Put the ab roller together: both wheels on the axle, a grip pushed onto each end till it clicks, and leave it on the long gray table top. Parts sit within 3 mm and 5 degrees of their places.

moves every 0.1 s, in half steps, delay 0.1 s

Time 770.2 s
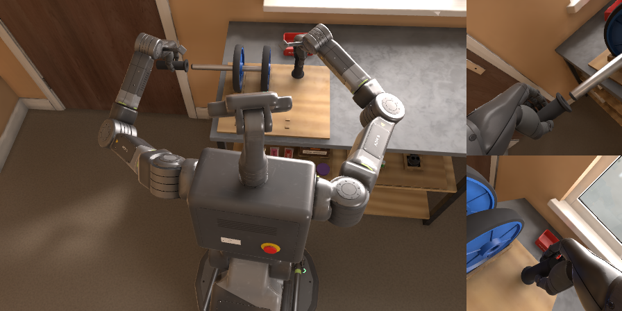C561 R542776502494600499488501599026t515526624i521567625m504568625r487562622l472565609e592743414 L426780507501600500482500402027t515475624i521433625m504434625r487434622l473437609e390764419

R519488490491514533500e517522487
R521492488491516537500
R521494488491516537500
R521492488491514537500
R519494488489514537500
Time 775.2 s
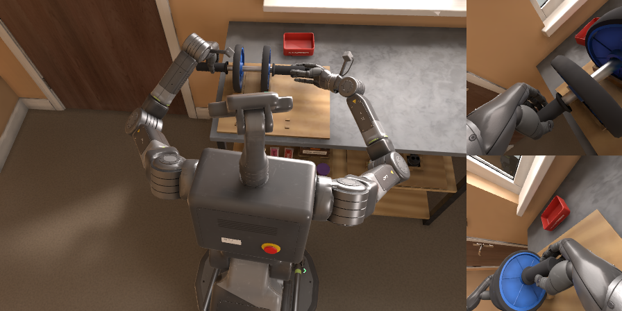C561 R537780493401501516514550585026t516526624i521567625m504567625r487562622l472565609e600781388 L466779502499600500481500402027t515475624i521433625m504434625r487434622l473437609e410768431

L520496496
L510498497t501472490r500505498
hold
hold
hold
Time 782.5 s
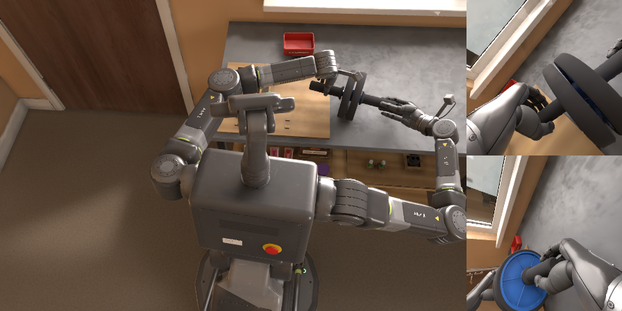C561 R610783454408501540533558575030t516525624i521569625m504571626r487564622l472567609e624769340 L565782473495600492458491410032t515478625i521431625m504431626r487432622l473435609e477735439

R517494491t500487500i500514501m500512500r500512500l500517500 L479494506t500510500i500487500m500488500r501489500l500485500e485490509
R531490485t499488500i500512500r500516500l501513500 L463490513t500510500i500489500m500488500r501488500l500483500e469488513
R544484480i500506500m500506500 L450484518t500506500r500492500e458490517
R550468476l501503500 L446468518e454486518
R548452476t500499500l500502500 L448452518
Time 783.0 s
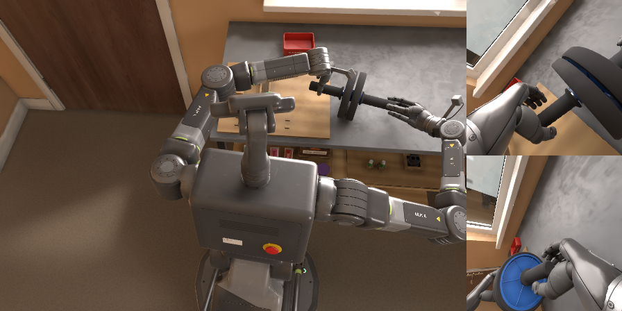C561 R617781451408501540533558575056t515511624i521583625m504582626r487583622l473584609e626767339 L557780476495600493457491410057t515489624i521418625m504417626r487418622l473416609e469733443

R542430479 L452430516
R534414483 L461418513
R523424488 L471426508
R515446491 L482446504
R506472497 L490472503
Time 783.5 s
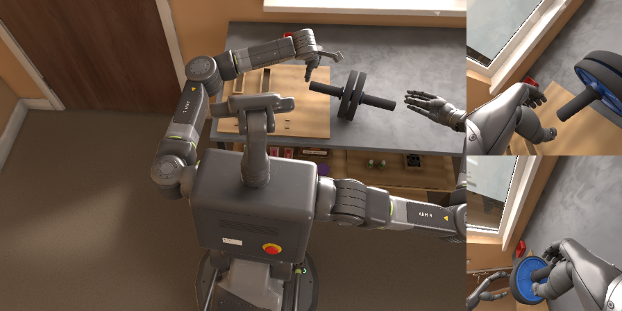C561 R626765447408501540533558575057t515511624i521583625m504583625r487583622l473585610e629758337 L548764479496600493457492410058t515490624i521418625m504417626r487417622l473415609e462726445

R502486498
hold
hold
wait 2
R496498498
R494498498 L496498498
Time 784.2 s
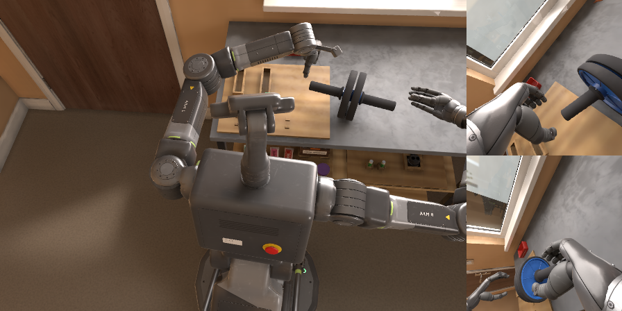C561 R627763447408501540533558575057t515511624i521583625m504583625r487583622l473585610e629758338 L547762480495600493457491410058t515490624i521418625m504417626r487417622l473415609e462725445

hold
hold
hold
hold
hold
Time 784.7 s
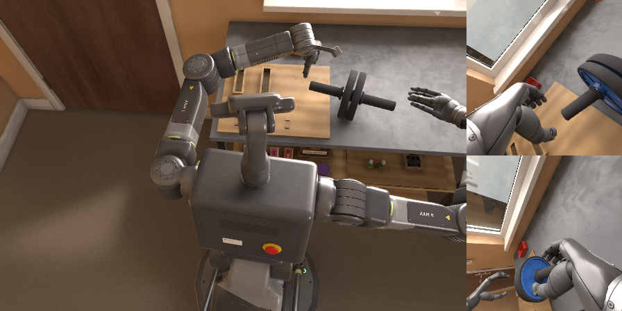C561 R627763447408501540533558575057t515511624i521583625m504583625r487583622l473585610e629758337 L547762480495600493457491410058t515490624i521418625m504417626r487417622l473415609e461725445

hold
hold
hold
hold
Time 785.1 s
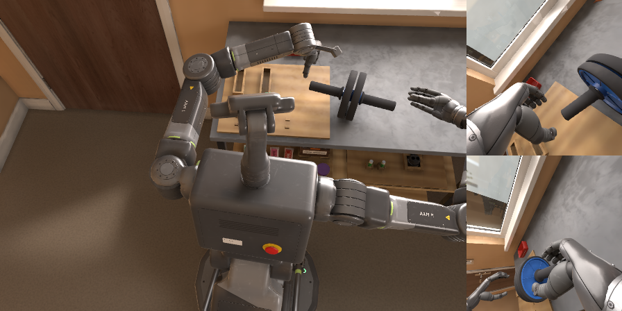C561 R627763447408501540533558575057t515511624i521583625m504583625r487583622l473585610e629758337 L547762480495600493457491410058t515490624i521418625m504417626r487417622l473415609e461725445

hold
hold
hold
hold
hold
hold
hold
hold
hold
L496498500
done
